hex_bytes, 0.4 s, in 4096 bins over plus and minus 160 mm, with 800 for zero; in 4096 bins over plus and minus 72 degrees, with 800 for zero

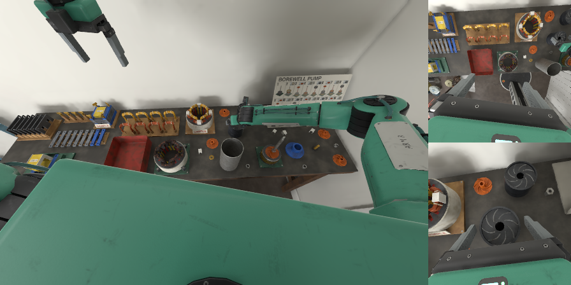R 136 654 515, -4 86 51, 99 -1 10, 110. L -306 225 399, 0 100 0, 98 0 -18, 110. Base. Camera 750, 0 86 50, 100 0 0

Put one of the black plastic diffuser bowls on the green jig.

7B6803873800800800001800800800800800800000800800800
